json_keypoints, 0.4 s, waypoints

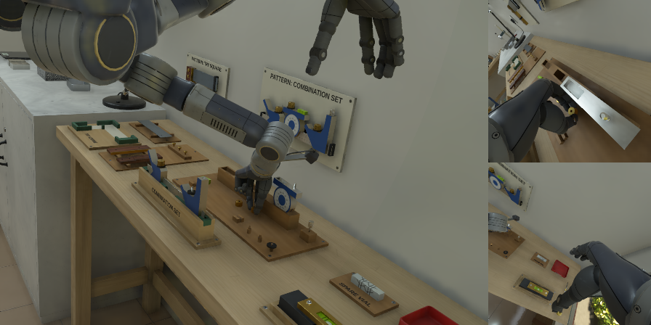R 411 -322 441, 0 0 -100, 100 0 0, 96, tips 15 -12 123, 21 106 124, 4 106 125, -13 107 122, -28 104 102. L 589 51 22, 0 0 -100, -34 -94 0, 10, tips 15 -34 124, 24 -58 125, 6 -59 125, -10 -40 64, -21 -39 58. Base. Camera -96 -798 534, 56 75 -34, 82 -56 12
{"right": {"points": [411.1, -321.9, 561.4, 352.8, -321.9, 441.5, 468.8, -321.9, 441.3], "thumb": [15.0, -12.1, 123.1], "index": [21.1, 105.7, 124.2], "middle": [4.0, 106.3, 125.3], "ring": [-12.5, 106.7, 121.6], "little": [-28.1, 104.4, 102.2]}, "left": {"points": [588.7, 50.7, 142.2, 583.5, 36.3, 22.3, 593.9, 64.8, 22.2], "thumb": [15.3, -33.5, 123.5], "index": [23.8, -58.5, 124.9], "middle": [6.3, -59.3, 124.8], "ring": [-9.5, -40.0, 63.5], "little": [-21.0, -39.0, 57.6]}, "base": [0.0, 0.0, 0.000]}

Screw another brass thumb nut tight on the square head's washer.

{"right": {"points": [411.0, -321.6, 561.5, 352.6, -321.8, 441.7, 468.6, -321.8, 441.3]}, "left": {"points": [579.3, 51.5, 198.8, 575.0, 42.3, 78.8, 583.4, 60.4, 78.8], "thumb": [16.0, -40.5, 122.0], "index": [23.5, -54.3, 124.1], "middle": [6.2, -55.5, 123.9], "ring": [-9.4, -40.1, 58.7], "little": [-20.0, -40.0, 54.6]}}
